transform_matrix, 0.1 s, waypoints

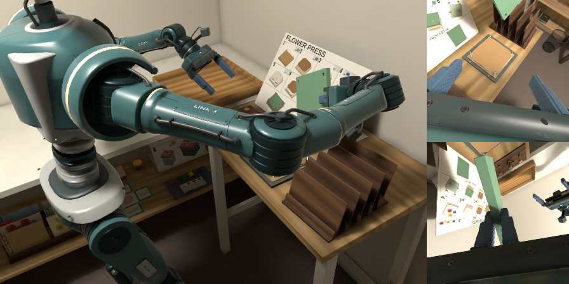R 536 -346 298, 26 82 -52, -89 41 20, 12. L 461 -8 258, 25 -75 -61, -95 -31 -1, 110. Base. Camera -162 -832 793, 46 66 -60, 78 -62 -9
right matrix: -0.374 -0.891 0.258 0.536 -0.408 0.408 0.817 -0.346 -0.833 0.200 -0.516 0.298; gripper: 0.012
left matrix: 0.189 -0.949 0.252 0.461 -0.585 -0.315 -0.747 -0.008 0.789 -0.007 -0.615 0.258; gripper: 0.110
base: 0.000 0.000 0.000

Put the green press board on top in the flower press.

right matrix: -0.498 -0.747 0.440 0.503 0.079 0.466 0.881 -0.310 -0.863 0.474 -0.173 0.254; gripper: 0.000
left matrix: 0.189 -0.949 0.253 0.460 -0.585 -0.315 -0.747 -0.008 0.789 -0.007 -0.615 0.258
